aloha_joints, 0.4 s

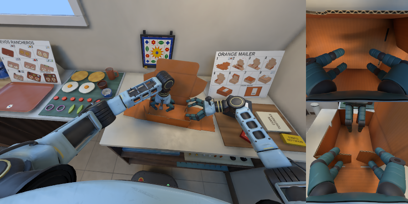R joints 23 38 -23 83 101 -74 7, 498 -152 60, 9 86 -50, 100 -6 7, 80, tips 20 -47 131, 19 49 131, -19 37 131, -19 -44 131. L joints 56 6 -61 72 50 -99 -40, 501 8 40, 0 -1 -100, 6 100 -1, 49, tips 19 32 116, 19 -33 116, -19 -31 115, -19 31 114. Torso joints 734. Base. Head 8 52. Camera 124 11 578, 61 9 -79, 14 -99 0
[0.970, 0.107, -1.061, 1.264, 0.869, -1.727, -0.694, 0.44, 0.019, 0.032, 0.116, 0.019, -0.033, 0.116, -0.019, -0.031, 0.115, -0.019, 0.031, 0.114, 0.393, 0.666, -0.407, 1.456, 1.756, -1.300, 0.128, 0.71, 0.020, -0.047, 0.131, 0.019, 0.049, 0.131, -0.019, 0.037, 0.131, -0.019, -0.044, 0.131, 0.734, 0.000, 0.000, 0.000, 0.140, 0.907]

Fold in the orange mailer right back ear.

[0.830, 0.505, -0.689, 1.581, 1.214, -1.728, -0.896, 0.29, 0.019, 0.028, 0.112, 0.019, -0.029, 0.112, -0.019, -0.029, 0.112, -0.019, 0.028, 0.112, 0.392, 0.654, -0.413, 1.428, 1.751, -1.298, 0.114, 0.75, 0.018, -0.049, 0.132, 0.019, 0.049, 0.131, -0.019, 0.049, 0.131, -0.019, -0.049, 0.132, 0.734, 0.000, 0.000, 0.000, 0.137, 0.908]
